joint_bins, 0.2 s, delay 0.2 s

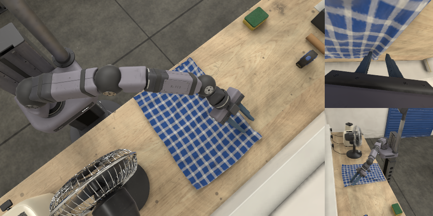R joints -52 64 45 -43 33 73, 607 543 29, 70 31 -64, -22 95 21, 48. Torso joints 755. Camera 536 183 926, -20 16 -97, 63 78 0

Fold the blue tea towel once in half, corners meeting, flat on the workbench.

128 130 126 129 129 127 29 128
